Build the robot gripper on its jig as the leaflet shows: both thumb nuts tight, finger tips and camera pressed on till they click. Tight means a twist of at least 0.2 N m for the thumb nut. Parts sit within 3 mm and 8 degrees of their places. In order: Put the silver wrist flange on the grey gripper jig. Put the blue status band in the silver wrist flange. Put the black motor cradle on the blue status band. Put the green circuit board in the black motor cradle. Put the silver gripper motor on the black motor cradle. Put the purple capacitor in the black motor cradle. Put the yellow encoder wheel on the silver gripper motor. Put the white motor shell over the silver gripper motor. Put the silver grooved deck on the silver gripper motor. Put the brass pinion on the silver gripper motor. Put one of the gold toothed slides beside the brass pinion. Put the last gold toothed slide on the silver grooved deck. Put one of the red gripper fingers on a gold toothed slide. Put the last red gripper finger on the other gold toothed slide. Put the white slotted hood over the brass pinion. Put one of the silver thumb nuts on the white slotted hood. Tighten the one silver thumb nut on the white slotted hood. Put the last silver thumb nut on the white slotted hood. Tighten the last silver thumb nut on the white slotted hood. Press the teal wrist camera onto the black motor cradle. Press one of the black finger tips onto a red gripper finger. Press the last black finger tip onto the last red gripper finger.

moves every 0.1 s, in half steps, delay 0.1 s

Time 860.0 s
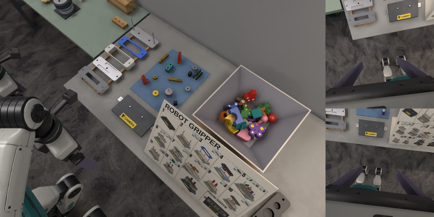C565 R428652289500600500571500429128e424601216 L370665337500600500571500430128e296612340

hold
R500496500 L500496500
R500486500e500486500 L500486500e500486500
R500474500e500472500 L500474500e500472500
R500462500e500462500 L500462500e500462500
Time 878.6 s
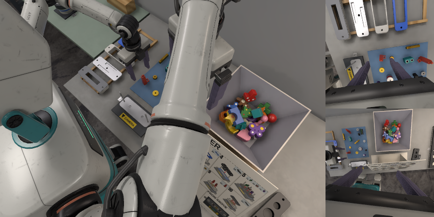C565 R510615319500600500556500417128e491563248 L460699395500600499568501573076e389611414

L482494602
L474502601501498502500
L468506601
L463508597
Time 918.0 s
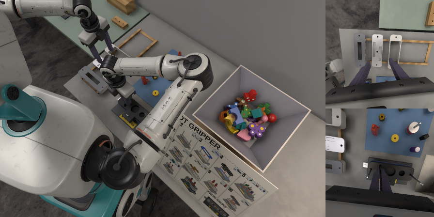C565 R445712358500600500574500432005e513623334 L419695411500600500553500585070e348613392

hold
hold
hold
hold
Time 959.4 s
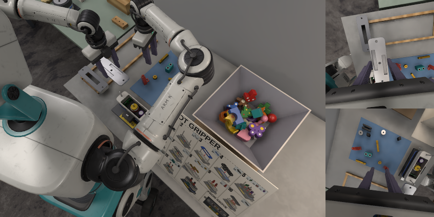C565 R474686397500600500454500411042e512614333 L433688382500600500568500574058e360603389

L551484418
L553496415
L553504415
L554510419500500500500
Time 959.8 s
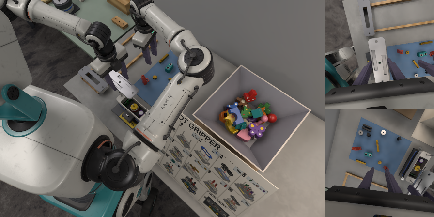C565 R474686397500600500454500411042e512614333 L445687363499600500568501574058e376601385

L546522428
L537530441e556506477
L521530466
L507524489
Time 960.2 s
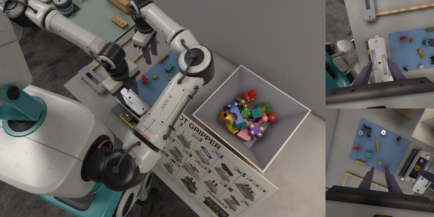C565 R474686397500600500454500411042e512614333 L453693351499600500568501574058e388602381

L500514500
hold
L500500502
L500500500
hold
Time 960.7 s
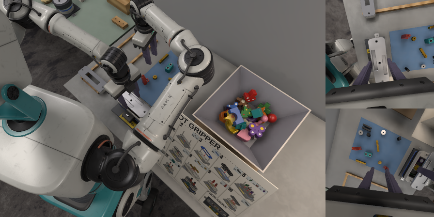C565 R474686397500600500454500411042e512614333 L453695351500600500568501574058e389604381

L500500500
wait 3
L500506500
L498512498
L498512498
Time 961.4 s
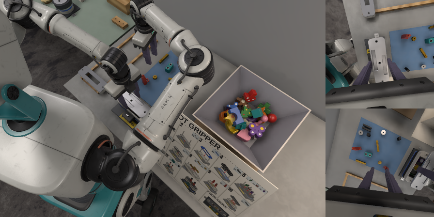C565 R474686397500600500454500411042e512614333 L453696351500600500568501574058e389604381

L500512500
L500518500
L500526500
L500532500
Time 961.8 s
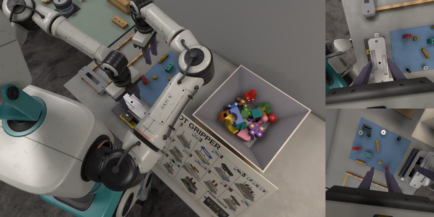C565 R474686397500600500454500411042e512614333 L453700351500600500568501574058e390607381

L500532500
L500524500
L500514500
hold
